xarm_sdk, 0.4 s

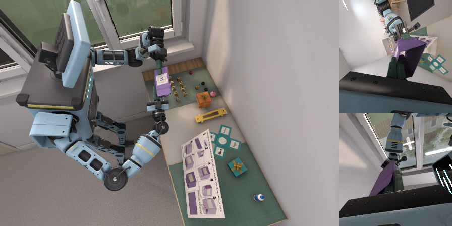R 490 -43 419, -3 93 37, -99 -7 11, 1. L 524 2 487, 2 -93 -37, 44 34 -83, 0. Base. Camera 559 -600 1142, -1 49 -87, 99 -8 -6
right.set_servo_cartesian([489.6, -42.6, 419.5, 15.8, 67.2, 108.7])
right.set_gripper_position(4)
left.set_servo_cartesian([524.4, 2.5, 487.0, -114.1, 24.6, 170.8])
left.set_gripper_position(2)
base.move(0.0, 0.0, 0.0)

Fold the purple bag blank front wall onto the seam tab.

right.set_servo_cartesian([489.6, -42.3, 419.4, 16.5, 67.3, 109.7])
right.set_gripper_position(2)
left.set_servo_cartesian([527.0, 5.7, 478.6, -111.9, 10.2, 176.5])
left.set_gripper_position(0)
